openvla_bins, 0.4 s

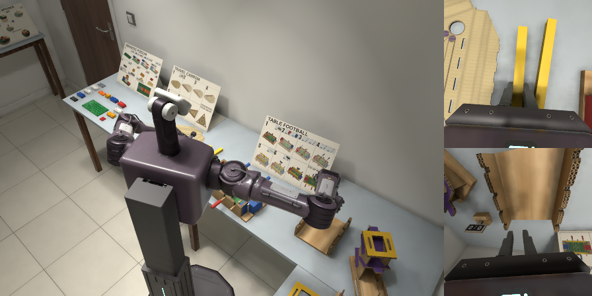R 506 275 1596, 42 56 71, -70 -30 65, 20. L -159 57 2055, 30 45 84, 75 43 -50, 20. Base. Camera 1446, -2 -74 -68

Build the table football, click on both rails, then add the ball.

128 128 128 128 128 128 45 128 124 125 128 128 128 0 128 128 128
